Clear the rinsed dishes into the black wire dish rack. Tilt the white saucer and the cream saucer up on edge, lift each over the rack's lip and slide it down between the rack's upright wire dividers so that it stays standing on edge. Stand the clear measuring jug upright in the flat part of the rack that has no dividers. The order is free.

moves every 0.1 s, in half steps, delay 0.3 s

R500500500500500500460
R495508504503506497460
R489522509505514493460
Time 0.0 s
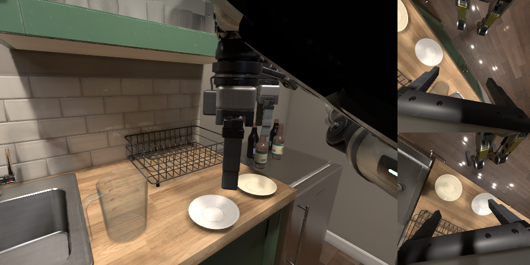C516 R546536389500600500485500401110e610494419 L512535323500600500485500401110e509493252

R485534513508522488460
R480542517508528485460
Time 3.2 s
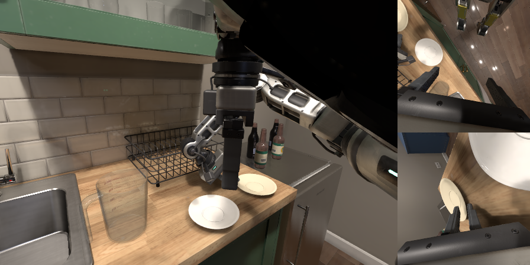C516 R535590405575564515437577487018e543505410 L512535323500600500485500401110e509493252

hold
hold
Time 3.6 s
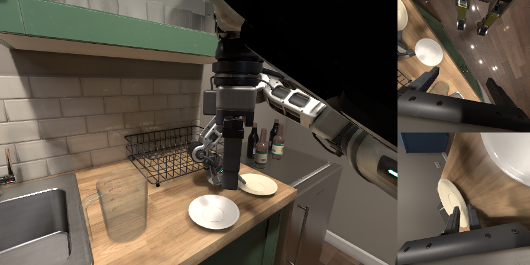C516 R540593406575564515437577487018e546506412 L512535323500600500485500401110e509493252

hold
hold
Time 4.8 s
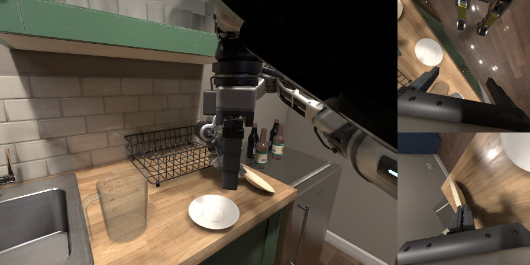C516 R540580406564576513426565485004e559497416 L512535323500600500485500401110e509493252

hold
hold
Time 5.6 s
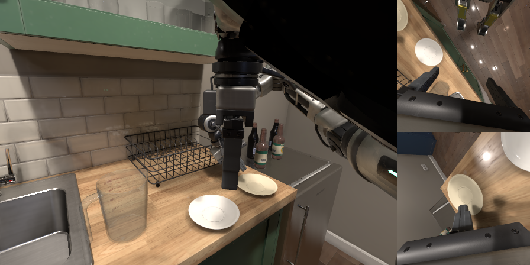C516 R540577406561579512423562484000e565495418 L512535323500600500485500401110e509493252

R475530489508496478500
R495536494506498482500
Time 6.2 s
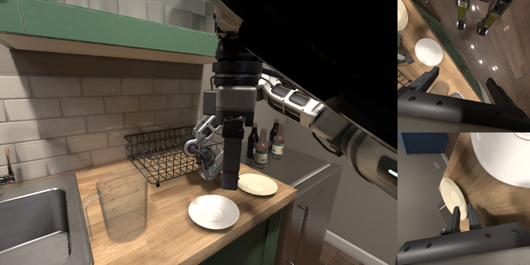C516 R534589404575565515437576487018e544504410 L512535323500600500485500401110e509493252

R513508502
hold
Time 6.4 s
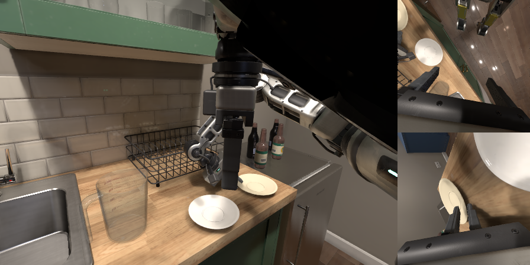C516 R538592405575564515437577487018e545505411 L512535323500600500485500401110e509493252

hold
hold
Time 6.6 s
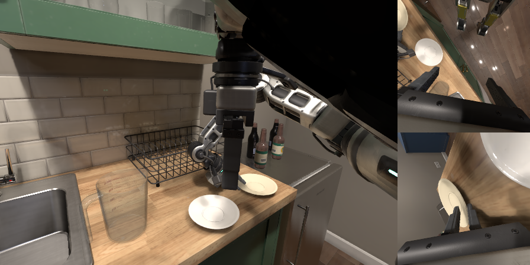C516 R540593405575565515437576487018e546505412 L512535323500600500485500401110e509493252

R500500500502500499482
hold
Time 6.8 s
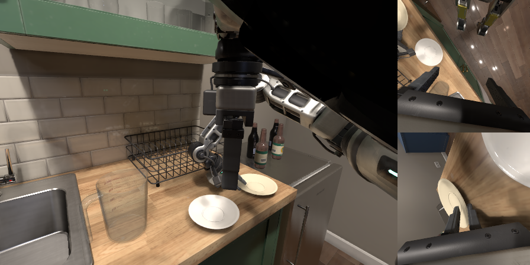C516 R540593406575565515437576487018e546505412 L512535323500600500485500401110e509493252

hold
hold
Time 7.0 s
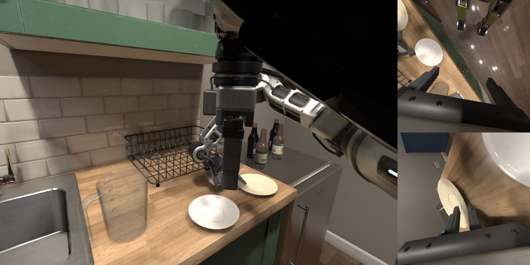C516 R540593406575565515437576487018e546505412 L512535323500600500485500401110e509493252

R498494501498500504500
R498478501498500507500
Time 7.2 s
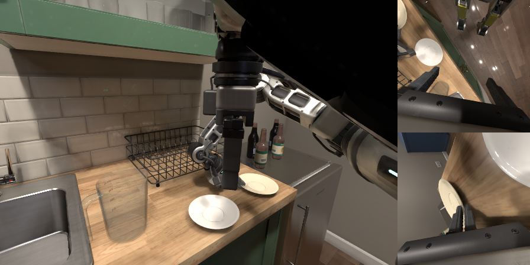C516 R541593405576563516438577488006e546505412 L512535323500600500485500401110e509493252

R497460500496500514500
R497446500494500524500
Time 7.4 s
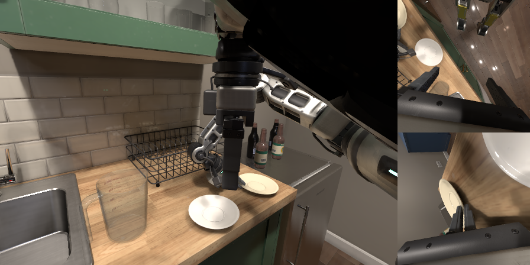C516 R541592406576563516439578488005e546505412 L512535323500600500485500401110e509493252

R498442501495500528500
R500448500495500525500
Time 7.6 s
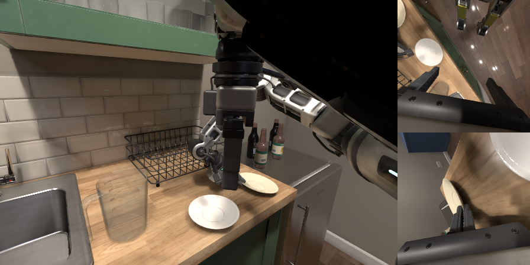C516 R541589406575564515437577487003e547504412 L512535323500600500485500401110e509493252

R500466500496500517500
R500484500498500507500
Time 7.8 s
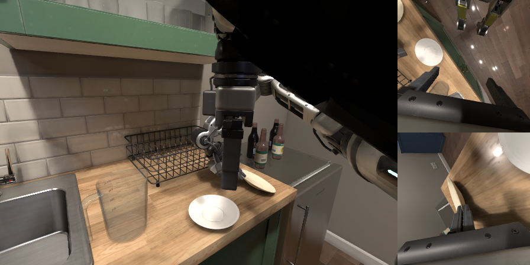C516 R540583406568572514430570486002e554499414 L512535323500600500485500401110e509493252

hold
hold
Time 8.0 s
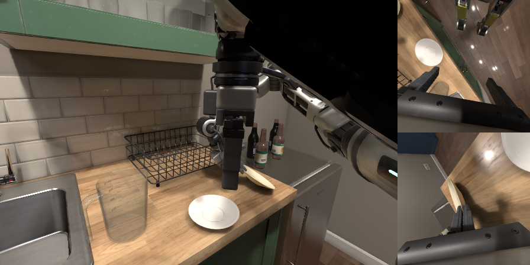C516 R540578406561578513424563484002e562495417 L512535323500600500485500401110e509493252

hold
R486478502502496509500
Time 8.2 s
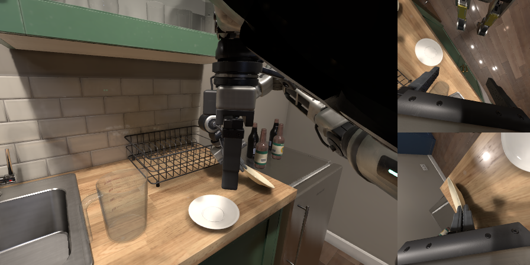C516 R540577406560579512422561484002e565495418 L512535323500600500485500401110e509493252

R473456505503492519500
R464442507504488526500
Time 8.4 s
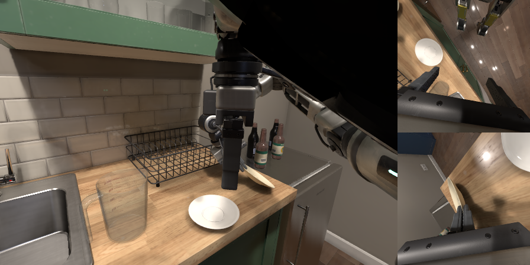C516 R541577406560579512423561484002e565495418 L512535323500600500485500401110e509493252

R460436508505488530500
R458434509503488531500
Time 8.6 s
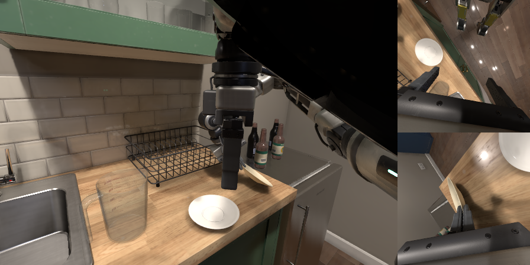C516 R538574406556582514420557483002e566494418 L512535323500600500485500401110e509493252

R458434509505486530500
R458434509506486532500
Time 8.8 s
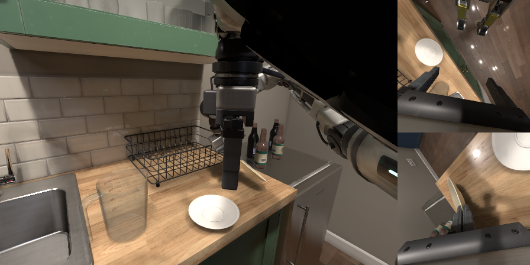C516 R534567407546587518415549480002e571491418 L512535323500600500485500401110e509493252

R458432509506486532500
R457434511506486532500
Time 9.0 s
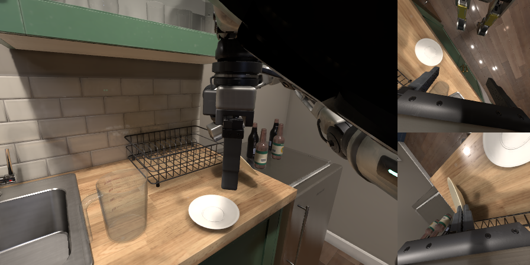C516 R530560408534592521411538476002e576489418 L512535323500600500485500401110e509493252

R455436512506486532500
R453438516507486530500
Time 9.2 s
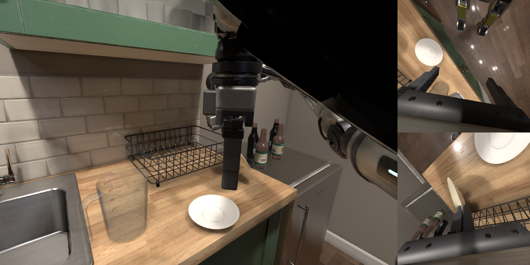C516 R525552409521595524408527472002e580488418 L512535323500600500485500401110e509493252

R453440519507486530500
R450446524507486530500
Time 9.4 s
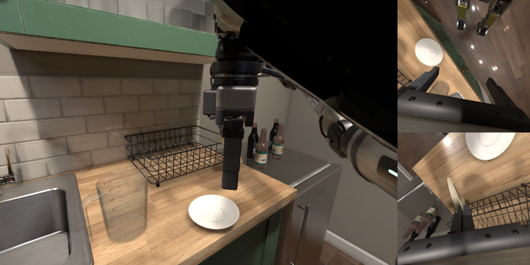C516 R519543411504596528407514466002e585487418 L512535323500600500485500401110e509493252

R445452531509484529500
R440464535509484529500
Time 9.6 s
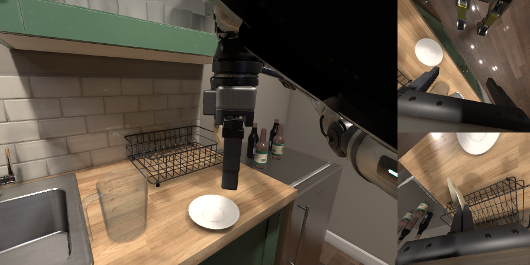C516 R515538412494595530408506463002e586487418 L512535323500600500485500401110e509493252

R436474541509484529500
R432488550512482529500
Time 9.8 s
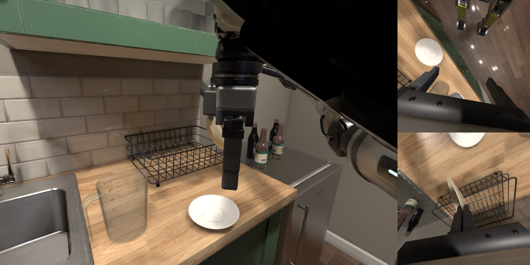C516 R509533415482593532410497457002e588487418 L512535323500600500485500401110e509493252

R429504555512482529500
R426518558510482528500
